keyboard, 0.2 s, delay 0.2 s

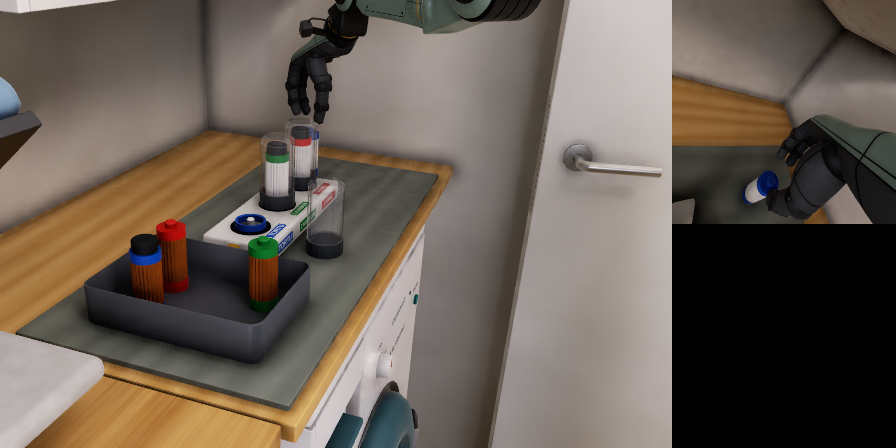R -37 331 1293, 0 100 0, -52 0 85, 48, tips 19 22 149, 31 90 150, 8 90 150, -13 48 79. Camera 474, 2 41 91, 100 -4 0

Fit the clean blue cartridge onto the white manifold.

> f19 x1
